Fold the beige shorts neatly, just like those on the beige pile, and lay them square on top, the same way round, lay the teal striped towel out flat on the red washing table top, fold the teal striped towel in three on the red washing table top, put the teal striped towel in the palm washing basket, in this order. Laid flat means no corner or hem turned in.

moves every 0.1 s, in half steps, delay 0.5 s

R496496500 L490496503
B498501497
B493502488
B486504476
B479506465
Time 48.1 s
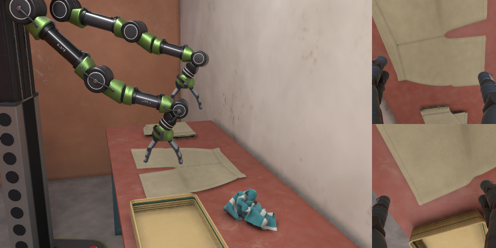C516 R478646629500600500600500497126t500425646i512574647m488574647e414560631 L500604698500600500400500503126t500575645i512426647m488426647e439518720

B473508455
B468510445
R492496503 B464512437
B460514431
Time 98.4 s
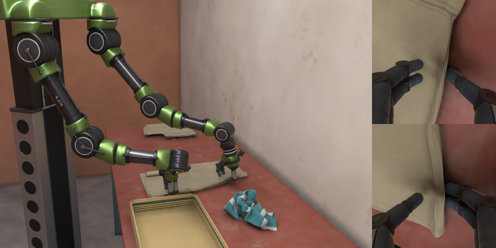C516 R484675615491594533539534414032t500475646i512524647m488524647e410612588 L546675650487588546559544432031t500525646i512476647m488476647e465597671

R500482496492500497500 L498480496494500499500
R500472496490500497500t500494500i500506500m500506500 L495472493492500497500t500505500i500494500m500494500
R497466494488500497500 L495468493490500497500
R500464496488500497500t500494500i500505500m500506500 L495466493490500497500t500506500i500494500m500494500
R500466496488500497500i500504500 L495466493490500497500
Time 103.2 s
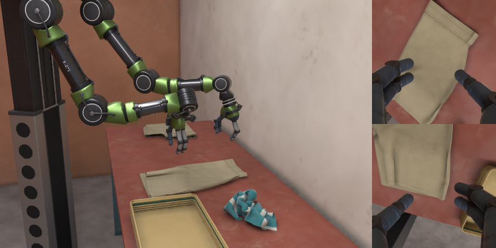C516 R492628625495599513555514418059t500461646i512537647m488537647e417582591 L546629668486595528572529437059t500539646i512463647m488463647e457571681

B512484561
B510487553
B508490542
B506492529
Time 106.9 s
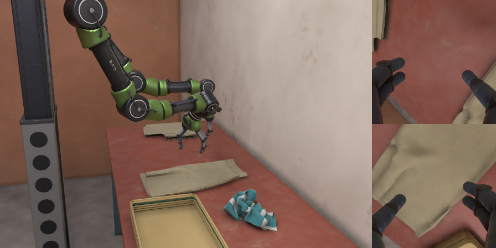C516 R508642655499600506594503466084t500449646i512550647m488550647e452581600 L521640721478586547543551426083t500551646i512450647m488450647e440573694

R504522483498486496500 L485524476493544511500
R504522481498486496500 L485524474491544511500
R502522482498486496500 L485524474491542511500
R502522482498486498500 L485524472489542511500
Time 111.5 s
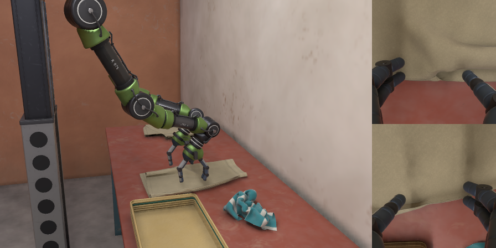C516 R509669634500600501596500529084t500449646i512550647m488550647e456579600 L495669681499600500404500471084t500551646i512450647m488450647e433578686

R498518500 L498518496
R498516500 L498516498
R498514500 L498514498
R496512500 L500512498
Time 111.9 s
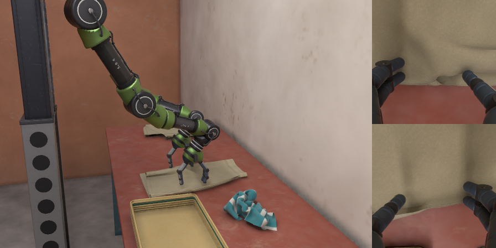C516 R509673634500600501596500529084t500449646i512550647m488550647e459577602 L496673680499600500404499471084t500551646i512450647m488450647e436577685

hold
hold
Lt500500499
L496502500m500499500
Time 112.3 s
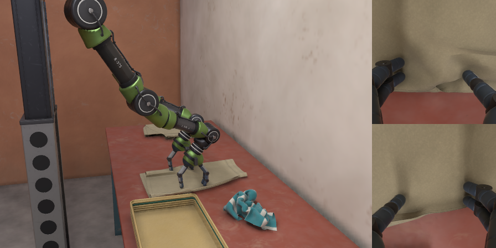C516 R509676634500600501596500529084t500449646i512550647m488550647e461576603 L496676680499600500404499471084t500551646i512450647m488450647e438575685

Rt500499500
Rt500501500i500498500m500498500 Lt500499500
Rt500507500i500495500m500495500 Lt500493501i500504500m500504500
Rt500515499i500489500m500489500 Lt500488500i500508500m500508500
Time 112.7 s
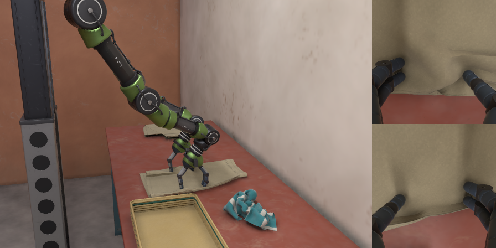C516 R509677634500600501596499529084t500449646i512550647m488551647e462575603 L496677680500600500404500471084t500551646i512450647m488450647e440574685

Rt500520498i500484499m500485499 Lt500486500i500510500m500510500
R498502498t500515498i500487499 Lt500490500i500508500
Rt500510499i500489499m500489499 Lt500494500i500507500m500507500
Rt500503500i500494500m500495500 Lt500498500i500504500
Rt500495501i500501501m500501501 Lt500502500i500501500m500501500
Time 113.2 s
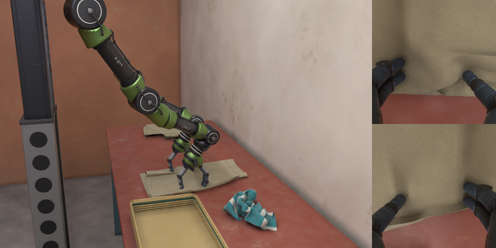C516 R509677634500600501596499529081t500451646i512549647m488549647e462575603 L496677680500600500404500471081t500549645i512451647m488451647e440574685

Rt500487501i500508501m500508501 Lt500506500i500497500m500497500
Rt500486501i500510501m500510501 Lt500507500i500496500m500495500
Rt500487500i500510500m500510500 Lt500508500i500495500
Rt500490500i500509500m500509500 Lt500506500m500496500
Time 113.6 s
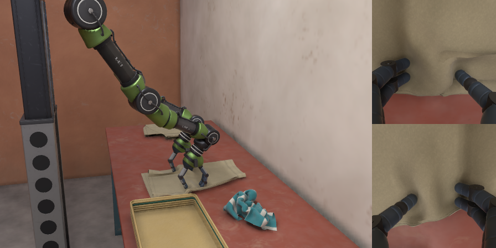C516 R510677635500600501596499529052t500468644i512537646m488537646e462575604 L496677680500600500404500471064t500539645i512458647m488458647e440574685

Rt500493500i500508500m500507500 Lt500505500i500496500m500496500
hold
Rt500504500i500497500m500498500 Lt500497500i500502500m500502500
Rt500513500i500490500m500490500 Lt500490500i500507500m500508500
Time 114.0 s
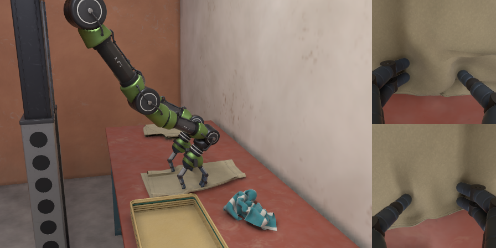C516 R509677634501600501596499529068t500457645i512541647m488542647e462575603 L496677680500600500404500471071t500544645i512456646m488456646e440574685

Rt500522498i500483499m500483499 Lt500483499i500513500m500513500
Rt500525496i500481498m500480498 Lt500480498i500516499m500516499
Rt500517497m500485498 Lt500486498
Rt500505500i500495500m500495500 Lt500492499i500510499m500510499
Rt500490502i500506501m500506501 Lt500496500i500506500m500507500
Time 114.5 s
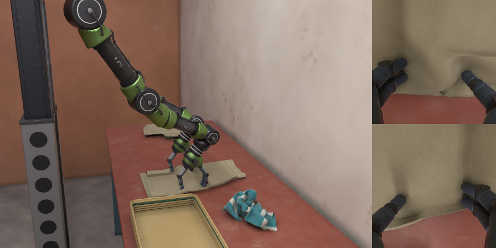C516 R509677634500600501596499529079t500450645i512546646m488547646e462575603 L496677680500600500404500471078t500549645i512454646m488454646e440574685

Rt500483503i500513502m500512502 Lt500499501
Rt500483502i500513501m500513501 Lm500503501
Rt500486501i500513501m500512501
Rt500490500i500510500m500510500 Lt500501501i500501501
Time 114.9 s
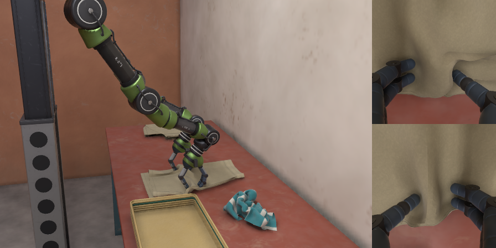C516 R509677634500600501596499529037t500475642i512529645m488529645e462575603 L496677680500600500404500471045t500530644i512468645m488468646e440574685

Rt500493500i500508501
Rt500497500i500503501m500502501 Lm500501500
Rt500509500i500493500m500493500 Lt500503500i500498500m500498500
Rt500519498i500486499m500485499 Lt500508500i500493500m500493500
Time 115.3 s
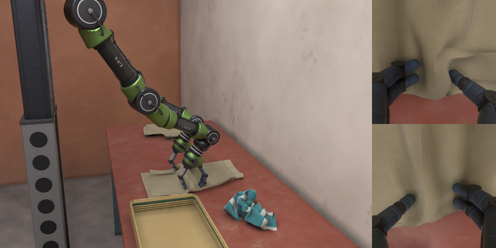C516 R509677634500600501596499529057t500462645i512536646m488536646e462575603 L496677680500600500404500471040t500529644i512471646m488471646e440574685

Rt500528495i500479497m500479497 Lt500510500i500490500m500490500
Ri500481497m500481497 Lt500510500i500490500m500490500
Rt500513497i500487498m500487498 Lt500508500i500491500m500491500
Rt500504500i500493500m500493500 Lt500506501i500492501m500492501
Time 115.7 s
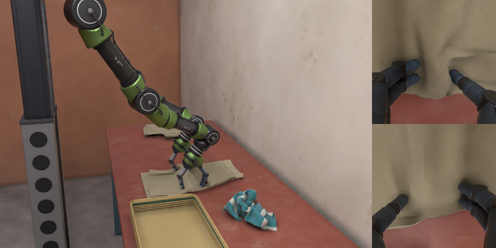C516 R509677634500600501596499529072t500454645i512542646m488543646e462575603 L496677680500600500404500471041t500529645i512471647m488471646e441574685

Rt500499502i500497501m500497501
Ri500499502m500499502 Lt500501501i500498501m500498501
Rt500494503i500503502m500504502 Lt500493500i500505500m500505500
Rt500488503i500511502m500511502 Lt500485498i500512499m500512499
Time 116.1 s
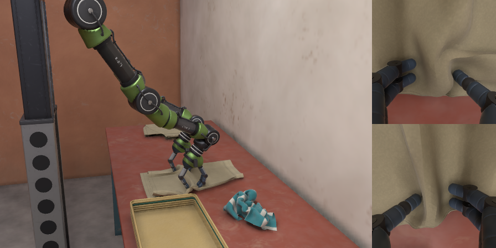C516 R509677634500600501596499529032t500477642i512526644m488526644e462575603 L496677680500600500404500471055t500537645i512465646m488465646e440574685

Rt500484502i500516501m500516501 Lt500477495i500518497m500518497
Rt500485501i500516501m500516501 Li500516497m500516497
Rt500488500i500515500m500514500 Lt500489498i500511499m500511499
Rt500491500i500512500m500511500 Lt500497501
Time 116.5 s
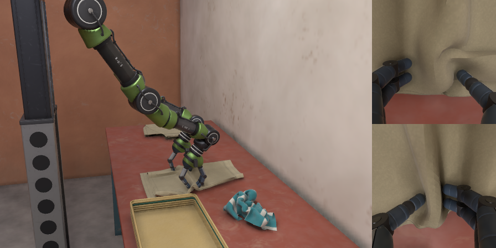C516 R509677634500600501596500529025t500478643i512521645m488521645e462575604 L496677680500600500404500471063t500541646i512461647m488461647e440574685

Ri500510500m500509500 Lt500501502i500503501m500502501
Rt500497500i500504500m500503500
Rt500508499i500493500m500493500 Lt500504502i500499501m500498501
Rt500518497i500485499m500485499 Lt500509502i500493501m500492501
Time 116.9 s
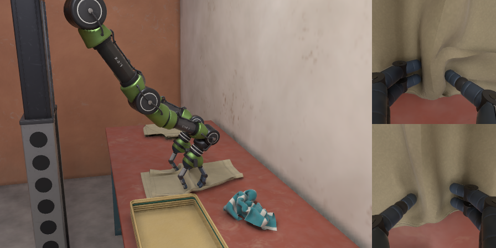C516 R509677634500600501596500529051t500464645i512532646m488533646e462575603 L496677680500600500404500471029t500522642i512475645m488475644e441574685

Rt500526494i500479497m500479497 Lt500513502i500489501m500489501
Rt500521495i500482497m500482497 Lt500512501i500489501m500488501
Rt500511498i500488498m500489498 Lt500510501i500490501m500490501
Rt500502502i500495501m500495501 Lt500508500i500491500m500491501
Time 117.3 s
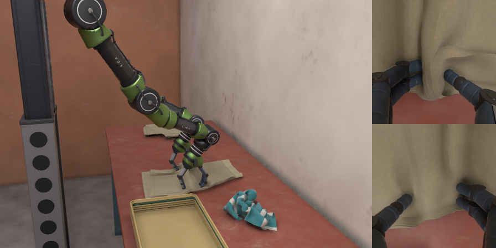C516 R509677634500600501596500529063t500459645i512540646m488539646e462575603 L496677680500600500404500471028t500522643i512477646m488477645e441574685

Rt500498503m500499502 Lt500506500
Rt500497503i500500502 Lt500501500i500498500m500498500
Rt500495502i500503501m500504501 Lt500492499i500506500m500505500
Rt500489502i500510501m500510501 Lt500483497i500514498m500513498
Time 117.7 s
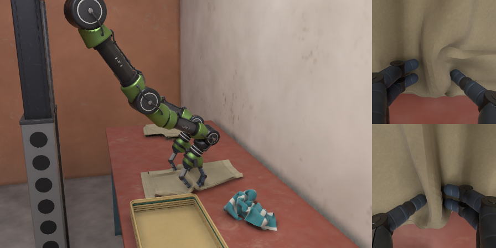C516 R509678634500600501596500529020t500483640i512521643m488520644e462575603 L496677680500600500404500471047t500533645i512469646m488469646e441574685

Rt500486502i500514502m500514502 Lt500475493i500520496m500519496
Rt500486501i500513501m500513501 Lt500480495
Rt500489501i500512501m500511501 Lt500490498i500510499m500510499
Rt500491501i500510501m500509501 Lt500499502i500504501m500504501
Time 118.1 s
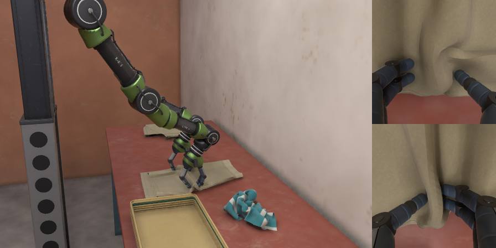C516 R509677634500600501596500529020t500481644i512519645m488519645e462575604 L496677680500600500404500471055t500537645i512464646m488465646e440574685

Ri500508501m500508501 Lt500503503i500501502m500501502
Ri500507501 Lt500503503m500499502
Rt500503499i500499500m500498500 Lt500504502i500499501m500498501
Rt500514497i500490499m500489498 Lt500507502i500495501m500494501
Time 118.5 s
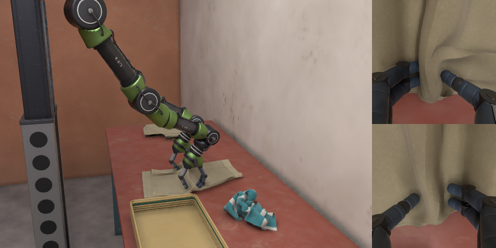C516 R509677634500600501596500529043t500469645i512528646m488529646e462575603 L496677680500600500404500471018t500516640i512480643m488480643e441574685

Rt500523494i500482497m500482497 Lt500511502i500491501m500490501
Rt500524493i500481496m500481496 Lt500512502i500490501m500490501
Rt500515496i500485497m500486497 Lt500510501i500491501m500491501
Rt500505500i500493499m500493499 Lt500508501i500492501m500492501
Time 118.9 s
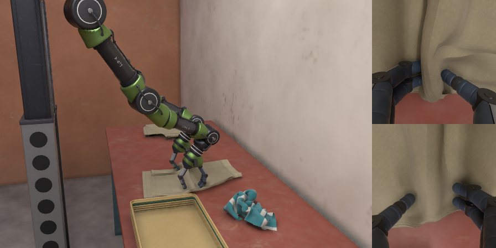C516 R509677634500600501596500529053t500464646i512535646m488534647e462575603 L496677680500600500404500471021t500519644i512481645m488481645e441574685

Rt500498503i500498501m500498501 Lt500506501i500493501m500493501
Rt500496503i500501502m500501502
Rt500495503i500502502m500502502 Lt500497499i500501500m500501500
Rt500492503i500506502m500506502 Lt500489498i500509499m500509499
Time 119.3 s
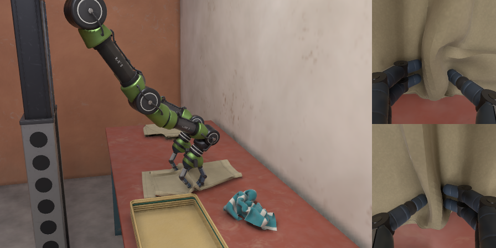C516 R509678634500600501596500529012t500487640i512517643m488517643e462575604 L496677680500600500404500471039t500529645i512473646m488473646e440574685

Rt500488503i500511502m500511502 Lt500480495i500516497m500515497
Rt500488502i500512502m500512502 Lt500478493i500518496m500518496
Rt500489501i500511501m500511501 Lt500485495i500513497m500513497
Rt500491501i500510501m500510501 Lt500495499i500506499m500506499
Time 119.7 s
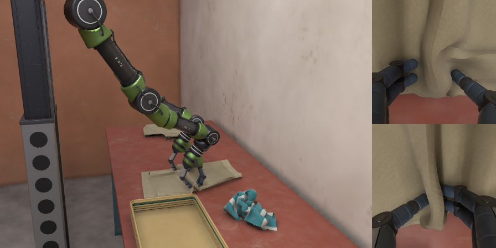C516 R509677634500600501596500529013t500485642i512516644m488515644e462575604 L496677680500600500404500471047t500533646i512468646m488468646e440574685

Rt500493501i500508501m500508501 Lt500501502i500502501m500501501
Ri500507501m500507501 Lt500504503i500500501m500498502
Rt500503499i500499500m500499500 Lt500504503i500499501
Rt500512497i500491499m500491499 Lt500507503i500496501m500495502
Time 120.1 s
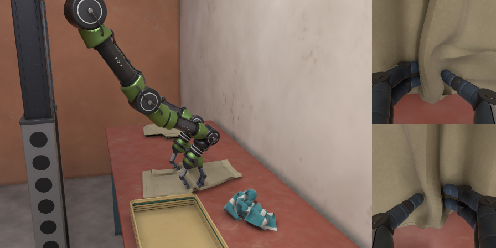C516 R509677634500600501596500529031t500475645i512523646m488523646e462575603 L496677680500600500404500471015t500515641i512482644m488482644e441574685

Rt500521493i500484496m500483496 Lt500510503i500492502m500492502
Rt500522492i500482495m500482495 Lt500511502i500492501m500491501
Rt500514496i500487497m500487497 Lt500510502i500492501m500492501
Rt500503501i500495500m500495500 Lt500508501i500494501m500493501
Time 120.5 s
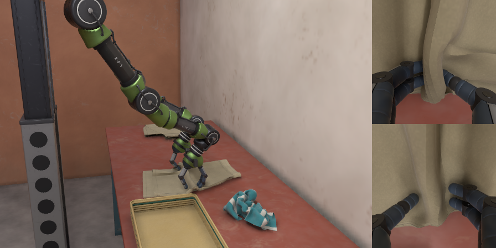C516 R509677634500600501596500529043t500469646i512530646m488530646e462575603 L496677680500600500404500471014t500514642i512483645m488484645e441574685

Rt500497504i500500502m500500502 Lt500506501i500495501
Rt500496504i500501502m500501502 Li500496501
Rt500496502i500502501m500502501 Lt500497500i500501500m500501500
Rt500493502i500505502m500505501 Lt500487497i500509498m500509498
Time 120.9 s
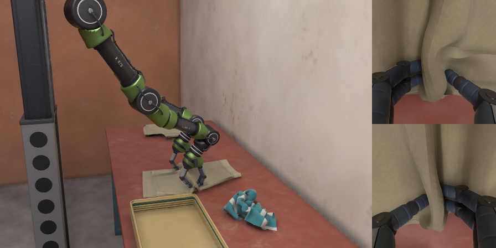C516 R509678634500600501596500529006t500491639i512513642m488513643e462575604 L496677680500600500404500471031t500525645i512476646m488476646e441574685

Rt500490502i500509502m500508502 Lt500478493i500516496m500516496
Rt500490502i500509502m500509502 Lt500478491i500517495m500517495
Rt500491502i500509502m500509502 Lt500487495i500512497m500511497
Rt500493502i500508502m500508502 Lt500497500i500505500m500504500
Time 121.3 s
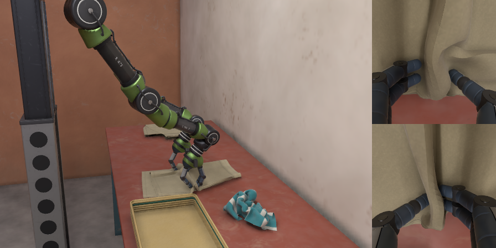C516 R509677634500600501596500529009t500487643i512513644m488514645e462575604 L496677680500600500404500471038t500529645i512474646m488474646e440574685

Rt500494502i500508502m500507502 Lt500503503i500501501m500501501
Rt500495501m500506501 Lt500505504i500500501m500499502
Rt500502499i500499500m500499500 Lt500505503i500499501m500499501
Rt500508498i500494499m500494499 Lt500507503i500497501m500496501
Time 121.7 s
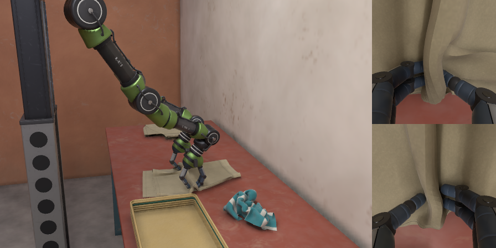C516 R509677634500600501596500529025t500478645i512520645m488520646e462575603 L496677680500600500404500471005t500509639i512486643m488487643e441574685

Rt500514495i500489497m500489497 Lt500510504i500494502m500494502
Rt500517494i500487496m500487496 Lt500510503i500494501m500493501
Rt500511496i500491497m500491497 Lt500509503i500494502m500494502
Rt500503500i500497500m500496500 Lt500506502i500495501m500495501
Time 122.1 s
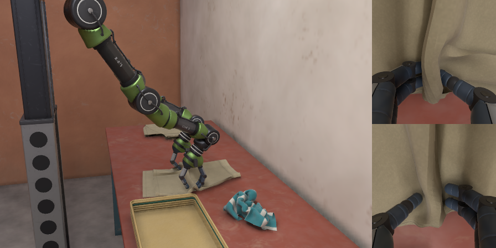C516 R509677634500600501596500529032t500475646i512524646m488524647e462575603 L496677680500600500404500471009t500512642i512486645m488486645e441574685

Rt500497502i500501501m500500501 Lt500505501i500495501m500496501
Rt500497503i500501502 Lt500499500i500501500m500501500
Rt500495503i500503502m500503502 Lt500492498i500506499m500506499
Rt500493503i500505502m500505502 Lt500486495i500512497m500511497
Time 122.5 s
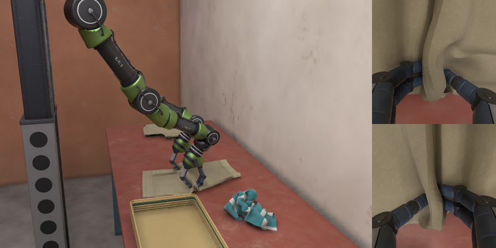C516 R509678634500600501596500529006t500490641i512513643m488513644e462575604 L496677680500600500404500471023t500521645i512481646m488481646e441574685

Rt500493502i500506502m500505502 Lt500483493i500514495m500513495
Rt500496502i500504502m500503502 Lt500483493i500514495m500513495
Lt500488496i500510497m500510497
Rt500502499i500499500m500499500 Lt500489496i500511496m500511497
Rt500511496i500492498m500492498 Lt500489496i500512496
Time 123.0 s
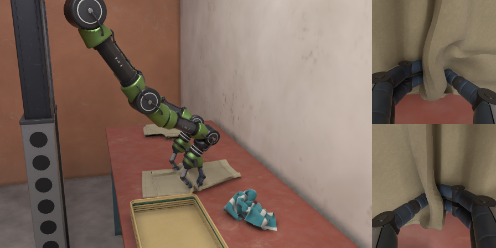C516 R509677634500600501596500529012t500485644i512514645m488514645e462575604 L496677680500600500404500471017t500517644i512483646m488483645e441574685

Rt500519492i500487495m500486495 Lm500511496
Rt500516493m500488495 Lt500491497i500510497m500510497
Rt500509497i500492498m500491497 Lt500493497i500509497m500509497
Rm500493498 Lt500491497i500510497m500510497
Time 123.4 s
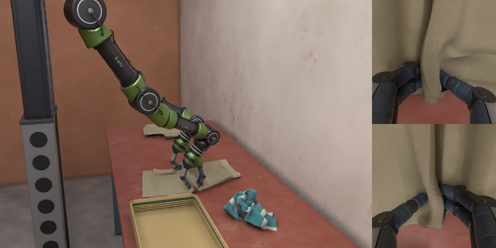C516 R509677634500600501596500529016t500483645i512516646m488515646e462575603 L496677680500600500404500471003t500509641i512488644m488488644e441574685

Rt500508497i500493498m500492497 Lt500488494i500513495m500513495
Rt500511495i500490496m500489496 Lt500487494i500514495
Rt500515492i500487494m500486494 Lt500486493i500514494m500514494
Li500514494
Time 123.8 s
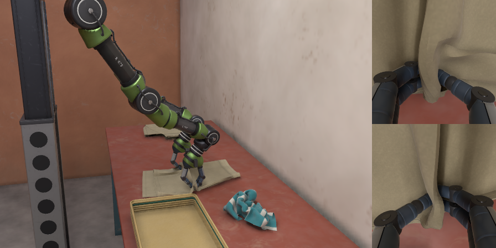C516 R509677634500600501596500529001t500492642i512510644m488510645e462575604 L496677680500600500404500471003t500509641i512488645m488488645e441574685

Rt500516492m500486494
hold
hold
Rt500515492
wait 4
Rt500513494i500489496m500488495 Lt500488495i500513495m500512495
Rt500504498i500496498m500495498 Lt500496499i500505498m500505498
Rt500494502i500505501m500504501 Lt500506503i500497501m500497501
Rt500490503i500508502m500507502 Lt500509504i500494502m500495502
Rt500490503i500508502m500508502 Lt500510504m500495501
Rt500491503i500508503m500507502 Lt500510503i500495501m500495501
Rt500490502i500510502m500509501 Lt500512503i500493501m500493501
Rt500490502i500510502m500509501 Lt500511502m500493501
Rt500491501m500508501 Lt500509502i500494501
Rt500493501i500507501m500506501 Li500496500
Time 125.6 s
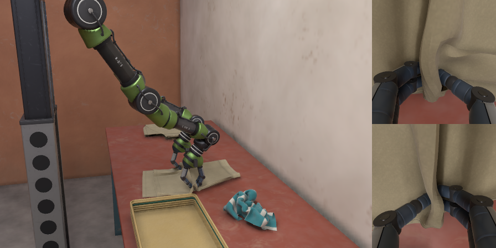C516 R509677634500600501596500529006t500488643i512511645m488512645e462575604 L496677680500600500404500471007t500511643i512487646m488487646e441574685

Rt500492501i500508501m500507501 Lt500507501i500494500m500494501
Rt500493501 Lt500506500i500494500m500495500
Rt500491500i500510500m500508500 Lt500508500i500492500m500492500
Rt500493500m500507500
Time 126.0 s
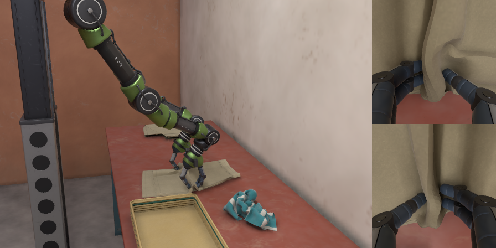C516 R509677634500600501596500529021t500480645i512518646m488519646e462575603 L496677680500600500404500471023t500521646i512481647m488481647e441574685

Rt500492500i500511500m500509500 Lt500507500i500492500m500491500
Rm500508500 Li500493500
Rt500493500i500510500m500510500 Lt500507499i500492500m500491500
Rt500497500i500505500m500504500
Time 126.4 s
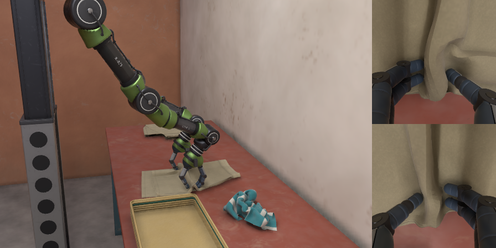C516 R509677634500600501596500529032t500474646i512523647m488524647e462575603 L496677680500600500404500471032t500526646i512477647m488477647e441574685

Rt500506499i500496500m500495500 Lt500498499i500501500m500501500
Rt500515497i500488499m500487499 Lt500488498i500508499m500509499
Rt500523494i500482497m500481497 Lt500479496i500515498m500516498
Rt500521493i500483496m500482496 Lt500475493i500519496m500519496
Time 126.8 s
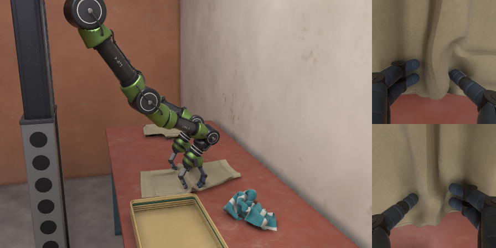C516 R509677634500600501596500529045t500468646i512530646m488530646e462575603 L496677680500600500404500471044t500532646i512470646m488471646e441574685

Rt500512496i500489497m500490497 Lt500484495i500513497m500513497
Rt500496502i500502501m500503501 Lt500501500i500501500m500499500
Rt500482505i500513503m500514503 Lt500517505i500488503m500487503
Rt500479506i500516504m500517504 Lt500520506i500484504m500484504
